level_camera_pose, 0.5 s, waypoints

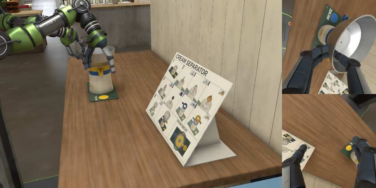R -181 312 1038, 0 100 0, -84 0 55, 120, tips 0 -69 146, 12 68 147, -12 68 147. L -319 331 1322, 37 89 25, 75 -45 49, 0, tips 0 10 145, 12 -6 146, -12 -6 146. Base. Camera 545, -1 39 92, 100 4 0
R455578510500600500416500555120t500500500i500500500m500500500 L420583581537589525575455549000t500500500i500500500m500500500 B500500500

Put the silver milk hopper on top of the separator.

Ri500501500m500501500 L420583580537589525575455549027t500512500i500485500m500485500
